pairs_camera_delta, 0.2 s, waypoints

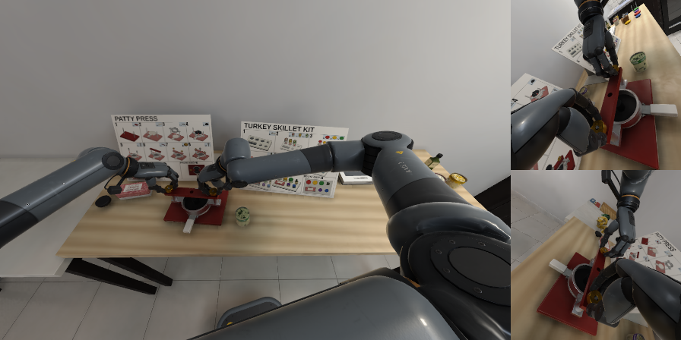R -155 79 627, 0 67 74, -98 -16 15, 20, tips 16 29 123, 25 65 124, 6 66 124, -14 43 56. L -327 65 636, 1 66 75, -81 45 -38, 20, tips 19 -29 123, 25 -67 125, 6 -64 124, -14 -43 56. Base. Camera 644, 0 -67 -74

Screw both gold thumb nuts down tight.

R: position x=+0 y=+0 z=+0 rotation rx=+0.1 ry=+0.2 rz=+0.1 grip=-14 thumb thumb_x=+7 thumb_y=+30 thumb_z=-12 index index_x=-1 index_y=-13 index_z=-4 middle middle_x=+0 middle_y=-14 middle_z=-6 ring ring_x=+0 ring_y=-1 ring_z=+0 | L: rotation rx=-0.2 ry=+0.8 rz=+1.0 grip=-15 thumb thumb_x=-2 thumb_y=-25 thumb_z=-10 index index_x=-1 index_y=+16 index_z=-5 middle middle_x=+0 middle_y=+12 middle_z=-5 ring ring_x=+0 ring_y=+0 ring_z=+0 | base forward=+0 left=+0 turn_left=+0.1
